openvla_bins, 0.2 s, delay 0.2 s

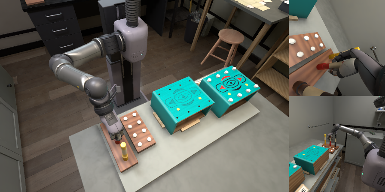R -111 144 605, -16 63 76, 63 65 -41, 15, tips 13 24 104, 20 52 106, 6 52 105, -8 34 56. Base. Camera 708, 4 -60 -80

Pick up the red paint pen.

128 128 128 128 128 128 0 129 137 126 127 123 127 127 129 127 128 128 127 128 128 128
